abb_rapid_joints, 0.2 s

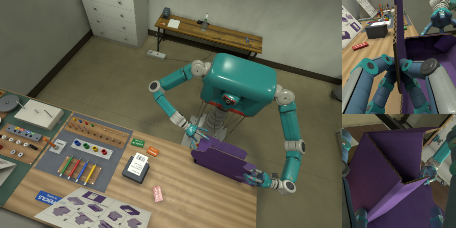R joints 32 53 -36 118 97 -42 -32, 418 -98 74, 17 90 -40, 19 37 91, 126, tips 0 -73 123, 73 0 123, 0 73 123, -77 0 122. L joints 45 42 -25 70 -41 71 -135, 553 174 146, 5 -100 -1, -80 -4 60, 0, tips 0 7 122, 8 0 122, 0 -7 123, -8 0 123. Torso joints 362. Base. Camera 920 -202 1077, -51 -12 -85, -36 93 8
T_ROB_R: MoveAbsJ [31.9,53.4,-36.1,118.2,96.6,-42.0,-32.2], vmax, fine, tool0;
T_ROB_R: g_MoveTo 126.1;
T_ROB_R: Set_thumb [0.0,-72.8,123.4];
T_ROB_R: Set_index [72.6,0.0,123.3];
T_ROB_R: Set_middle [0.0,72.6,123.1];
T_ROB_R: Set_ring [-76.6,0.0,122.3];
T_ROB_L: MoveAbsJ [44.9,42.0,-25.2,70.2,-41.1,70.5,-134.7], vmax, fine, tool0;
T_ROB_L: g_MoveTo 0.0;
T_ROB_L: Set_thumb [0.0,6.5,121.7];
T_ROB_L: Set_index [8.4,0.0,122.1];
T_ROB_L: Set_middle [0.0,-6.7,122.9];
T_ROB_L: Set_ring [-7.8,0.0,123.0];
Set_torso [362.2];
Set_base [0.0,0.0,0.0];

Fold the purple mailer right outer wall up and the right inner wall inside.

T_ROB_R: MoveAbsJ [29.9,53.1,-35.4,118.5,97.1,-41.3,-37.6], vmax, fine, tool0;
T_ROB_R: Set_thumb [0.0,-72.8,123.5];
T_ROB_R: Set_index [72.5,0.0,123.4];
T_ROB_R: Set_middle [0.0,72.4,123.2];
T_ROB_R: Set_ring [-76.4,0.0,122.9];
T_ROB_L: MoveAbsJ [44.9,42.0,-25.3,70.3,-41.4,70.4,-134.8], vmax, fine, tool0;
T_ROB_L: Set_thumb [-1.0,-11.4,109.0];
T_ROB_L: Set_index [-14.6,-2.0,105.1];
T_ROB_L: Set_middle [-3.0,23.2,96.9];
T_ROB_L: Set_ring [23.2,-2.0,95.0];
